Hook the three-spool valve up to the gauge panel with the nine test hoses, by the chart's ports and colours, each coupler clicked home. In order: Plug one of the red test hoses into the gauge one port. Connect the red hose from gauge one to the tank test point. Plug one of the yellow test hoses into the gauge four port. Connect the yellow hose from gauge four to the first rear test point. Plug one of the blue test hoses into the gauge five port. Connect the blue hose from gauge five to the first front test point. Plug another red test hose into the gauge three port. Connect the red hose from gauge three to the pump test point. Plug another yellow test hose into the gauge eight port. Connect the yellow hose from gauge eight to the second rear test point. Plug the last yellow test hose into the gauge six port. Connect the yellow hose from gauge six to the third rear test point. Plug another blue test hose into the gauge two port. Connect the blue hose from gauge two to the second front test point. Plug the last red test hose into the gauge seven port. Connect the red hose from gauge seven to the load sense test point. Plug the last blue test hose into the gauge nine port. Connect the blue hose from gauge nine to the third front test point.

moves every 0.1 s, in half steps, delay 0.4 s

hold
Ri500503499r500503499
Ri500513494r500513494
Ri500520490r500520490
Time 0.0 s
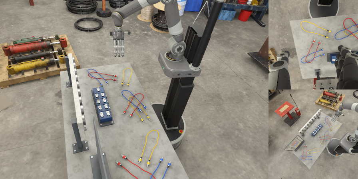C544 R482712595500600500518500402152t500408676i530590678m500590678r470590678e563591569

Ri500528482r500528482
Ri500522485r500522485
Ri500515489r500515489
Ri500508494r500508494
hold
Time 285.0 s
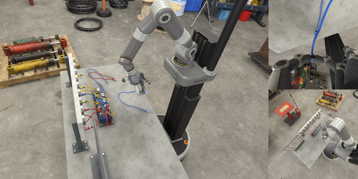C544 R535735492551585485516508598008t500482659i530603672m500513661r470604672e545589491

R463468459482420484500i500498501m500473481r500498501
R460474458485420480500t500518488m500472480r500498501
R459478457487418480500i500497501r500497502
R459484455490418478500t500519487i500498501m500471479
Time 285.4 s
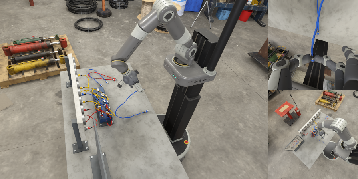C544 R528725485557582504456526586008t500482659i530600674m500513661r470600673e547588490

R458488453494418476500
R460492452498418475500i500498501m500471478r500497501
R460494454500418476500
R460498454505418476500
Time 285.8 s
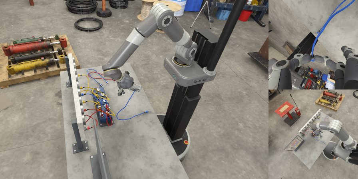C544 R519719477556577530420543542008t500482659i530598674m500513661r470599674e543594484

R462500453509418476500
R462502453513418479500
R463502455515418480500
R464504457519418483500
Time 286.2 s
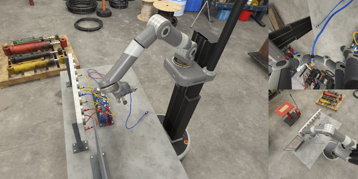C544 R509716468542569559419558489008t500482659i530596675m500513660r470595676e541605474

R462504458520418487500
R460506458522416490500
R459508461523416492500
R454514459523418497500
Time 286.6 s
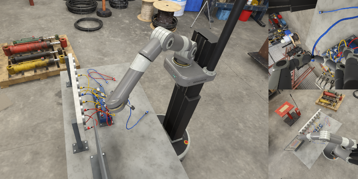C544 R500715458509559580449572452008t500482659i530596676m500513660r470595676e546614461

R444524457522422499500
R430550459518436501500
R418574466512456502500
R413592477505476502500
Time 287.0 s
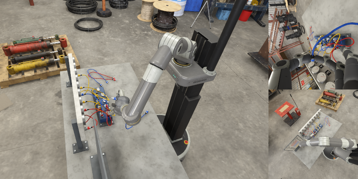C544 R490716449462547580489583446008t500482659i530596676m500513660r470595676e556615452

R419598485
R434588494
R446572497
R465550500
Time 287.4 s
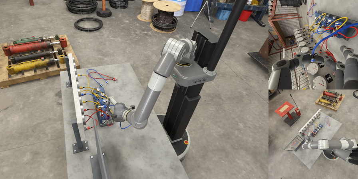C544 R474725440430537561511590458008t500482659i530595676m500513660r470595676e558622447

R481532502t500521486i500499501m500470478
R491516500
R496508500
hold
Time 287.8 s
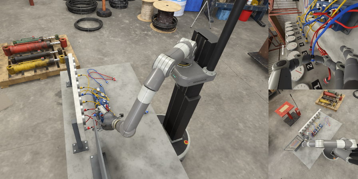C544 R459743437427536559512590459008t500482659i530595676m500513660r470595676e550643445

R499504503
hold
hold
hold
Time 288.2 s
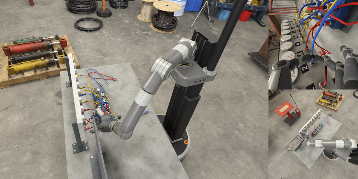C544 R456748437427536558512590459007t500482659i530595676m500513661r470595676e549647445

hold
hold
hold
hold
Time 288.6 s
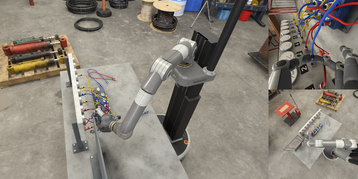C544 R456748437427537558512590459007t500482659i530595676m500513661r470595676e549647445

hold
hold
hold
hold
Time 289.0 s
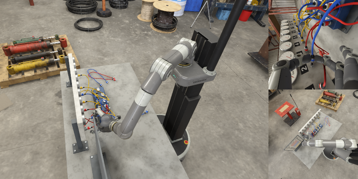C544 R456748437427537558512590459007t500482659i530595676m500513661r470595676e549647445

hold
hold
hold
hold
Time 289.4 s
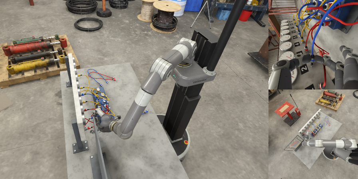C544 R456748437427537558512590459007t500482659i530595676m500513661r470595676e549647445

hold
hold
hold
hold
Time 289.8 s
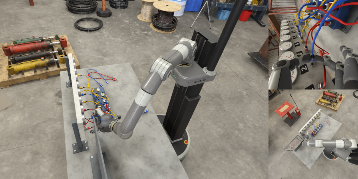C544 R456748437427537558512590459007t500482659i530595676m500513661r470595676e549647445

hold
hold
hold
R493498494498502501500
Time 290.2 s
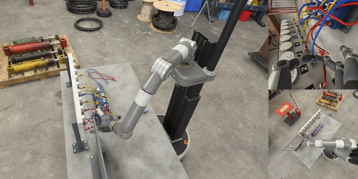C544 R456748437427537558512590459007t500482659i530595676m500513661r470595676e549647445

R486496489496504502500
R483498490498504501500
R482498495
R485500496
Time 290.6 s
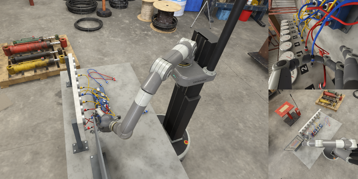C544 R456748437427537558512590459007t500482659i530595676m500513661r470595676e549647445

R489500496e489510505
R492500497
R490498498
R493498499
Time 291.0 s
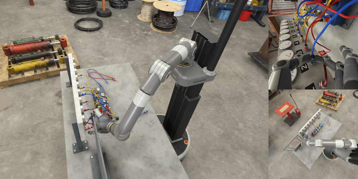C544 R452748435428537559511590457007t500482659i530595676m500513661r470595676e547651445

R493500499
R492500497
R489500496
R488500497
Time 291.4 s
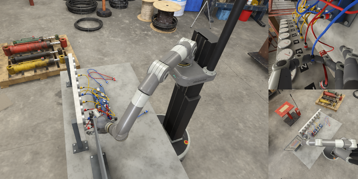C544 R450748435428537559511590457007t500482659i530595676m500513661r470595676e546652446

R488500497
hold
hold
R496500500
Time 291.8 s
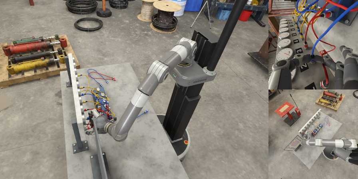C544 R449748434428537559511590457007t500482659i530595676m500513661r470595676e545653447

R498500501t500516490i500508496m500477485r500508497
R500500500t500506495i500519490m500491494r500517491
R501500502t500499498i500522487m500502499r500522487
R502504510504498498500t500498499i500518488m500504500
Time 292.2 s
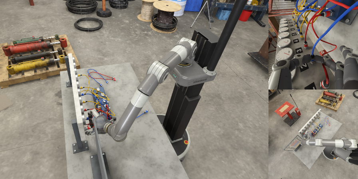C544 R449748434428537559511590457007t500482659i530595676m500513661r470595676e545654447

R504508518507496495500t500498499m500505500r500515488
R502506514505496496500r500510492
Ri500505496m500503500
R500500500i500505496m500501500
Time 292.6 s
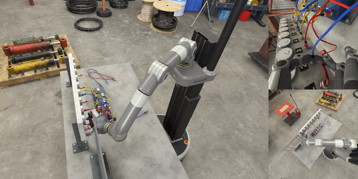C544 R449748434428537559511590457008t500482659i530611668m500513660r470609669e545653447

Rt500505500i500507494m500496500
Rm500495500
Rm500495500
Rt500499500m500495500
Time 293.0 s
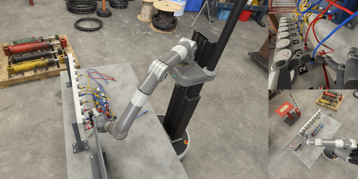C544 R449749437427537558514591460014t500480658i530618663m500518660r470625657e545652447

Rm500495500
Rt500503498m500494497r500499501
Rt500512494i500496503m500484490r500496504
Rt500519489i500493506m500475481r500492507
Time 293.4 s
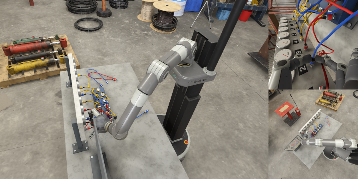C544 R449749437427537558514591460007t500484658i530624658m500514660r470625657e545652447

Rt500520488i500492507m500473480r500491508
R497498497i500492506m500473480r500492507
R491498493i500492506r500491507
R488498492i500492506m500472480r500493505
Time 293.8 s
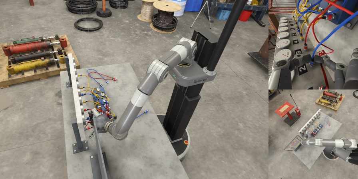C544 R449749437428537558514591460004t500484658i530624658m500511660r470624658e545652447

R483498490t500518489i500492505r500495504
R482498488
R480498489
R477498488i500495503
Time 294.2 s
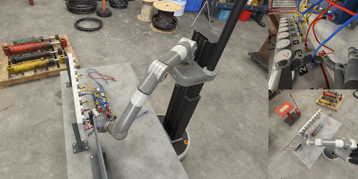C544 R449749437428537559514591460000t500486657i530614666m500510659r470614666e545653447

R477496486i500494503r500499501
hold
hold
Ri500496502
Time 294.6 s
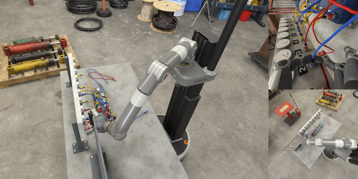C544 R448749437428537559514591460000t500487657i530605671m500510659r470608670e545654447

hold
R486498489
R491498489
R496498491
